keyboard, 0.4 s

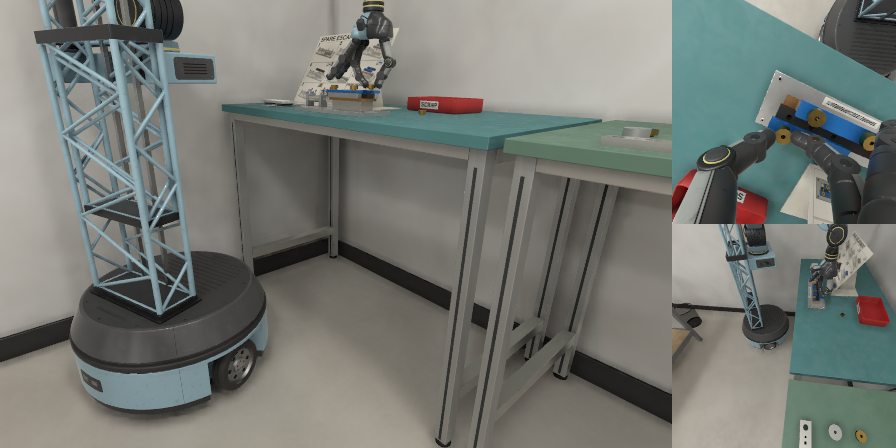R 104 1 1231, 1 100 0, -88 1 48, 19, tips 0 -23 177, 30 123 159, 0 19 179, -30 126 156. Base. Camera 951, 0 35 94, 100 -1 0

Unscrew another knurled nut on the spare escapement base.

> q4 x18 thumb 0 4 -2 middle 0 -8 -3
